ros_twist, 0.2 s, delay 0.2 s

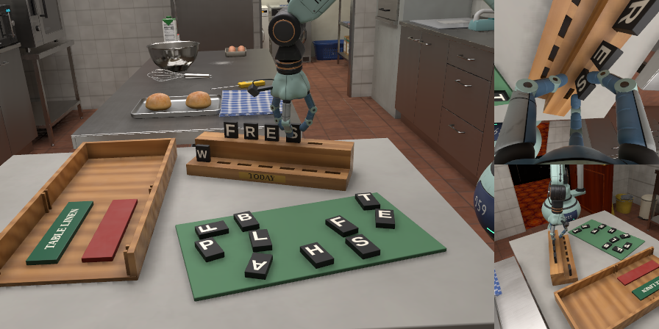R 458 -278 122, -5 -16 -99, -34 -92 17, 36, tips 0 -24 145, 25 12 146, -24 12 146. Base. Camera 596 841 481, -2 -93 -37, -100 4 -4

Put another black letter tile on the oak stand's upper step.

twist: {linear: {x: 0.000, y: 0.000, z: 0.000}, angular: {x: 0.00, y: 0.00, z: 0.00}}
gripper: {position: 0.048}
thumb: {thumb_x: 0.000, thumb_y: 0.000, thumb_z: 0.000}
index: {index_x: 0.003, index_y: 0.006, index_z: 0.006}
middle: {middle_x: -0.007, middle_y: 0.004, middle_z: 0.006}
cmd_vel: {linear: {x: 0.000, y: 0.000}, angular: {z: 0.00}}
